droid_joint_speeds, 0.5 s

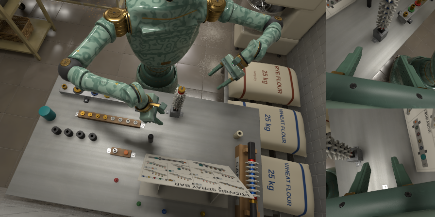R joints 103 49 -81 102 -103 83 -38, 549 -148 216, 19 48 -86, 92 -39 -1, 41. L joints 87 65 -63 125 -90 74 -46, 437 146 235, 11 -70 -70, -99 -15 -1, 70. Torso joints 255. Base. Camera 850 -275 1029, -38 17 -91, 27 96 6

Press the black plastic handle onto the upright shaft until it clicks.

[-0.51, 0.07, 0.13, -0.56, 0.59, -0.22, -1.28, 0.63, 0.00, 0.00, 0.00, 0.00, 0.00, 0.00, 0.00, 0.36, 0.000, 0.000, 0.000, 0.000]
